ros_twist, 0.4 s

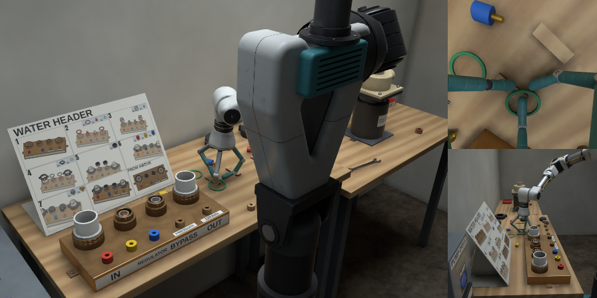R 521 -257 -12, 6 5 -100, -98 -18 -7, 22, tips 0 -17 167, 15 9 167, -15 9 167. Base. Camera -439 560 787, 67 -58 -47, -65 -76 1

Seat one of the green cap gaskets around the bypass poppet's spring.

twist: {linear: {x: 0.000, y: 0.000, z: 0.000}, angular: {x: 0.00, y: 0.00, z: 0.00}}
gripper: {position: 0.014}
thumb: {thumb_x: 0.000, thumb_y: 0.014, thumb_z: 0.000}
index: {index_x: -0.009, index_y: -0.004, index_z: 0.000}
middle: {middle_x: 0.011, middle_y: -0.005, middle_z: 0.000}
cmd_vel: {linear: {x: 0.000, y: 0.000}, angular: {z: 0.000}}
